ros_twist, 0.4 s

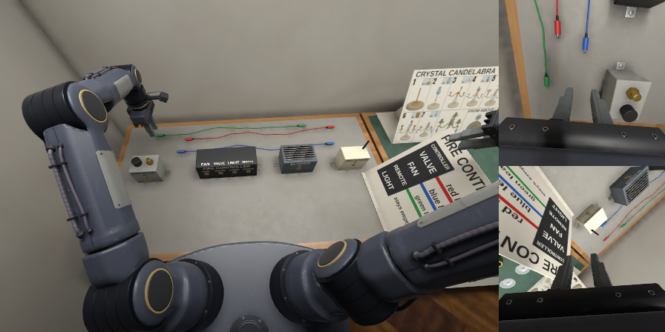R 355 -578 1125, 43 24 -87, 44 79 43, 27. L 614 321 945, -3 1 -100, -100 0 3, 27. Base. Head -4 58. Camera 41 -6 1572, 53 -4 -85, -7 -100 0

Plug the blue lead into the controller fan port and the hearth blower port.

right_twist: {linear: {x: 0.189, y: 0.128, z: -0.002}, angular: {x: -0.02, y: 0.28, z: -0.45}}
right_gripper: {position: 0.027}
left_twist: {linear: {x: -0.002, y: -0.041, z: -0.039}, angular: {x: -0.02, y: 0.03, z: 0.00}}
left_gripper: {position: 0.027}
cmd_vel: {linear: {x: 0.000, y: 0.000}, angular: {z: 0.000}}
head: {pan: 0.00, tilt: 0.00}
